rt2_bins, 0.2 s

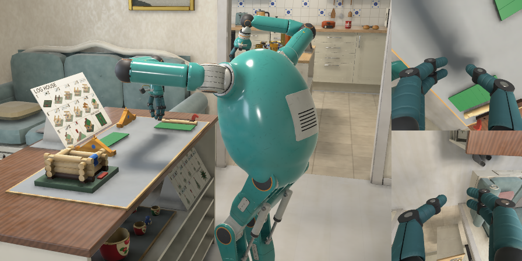R 402 -394 286, 28 -11 -95, 83 52 19, 34, tips 0 -26 145, 12 25 147, -12 25 147. L 441 180 118, -5 9 -99, 97 -22 -7, 31, tips 0 24 145, 12 -23 147, -12 -24 147. Base. Camera -1025 1526 669, 64 -71 -30, -74 -67 -1

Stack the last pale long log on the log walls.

0 128 128 128 128 128 128 186 128 128 128 128 128 128 128 128 128 136 100 123 123 129 99 192 128 128 128 128 128 128 128 128 128 128 128 128
